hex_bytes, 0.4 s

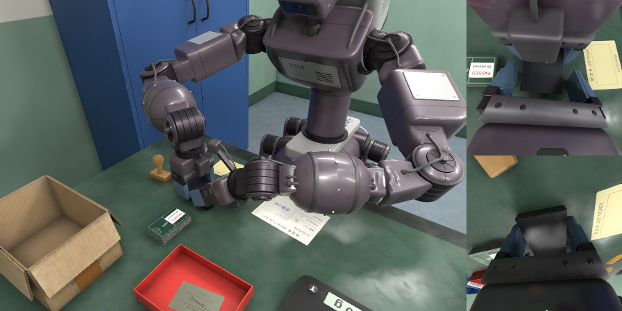R -106 491 608, 3 100 4, 68 -5 74, 71. L -63 482 574, -65 56 51, 68 12 72, 88. Camera 512, -1 56 83, 100 2 0

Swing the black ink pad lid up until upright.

8008008008008008004AE7F37E77EC800800800236
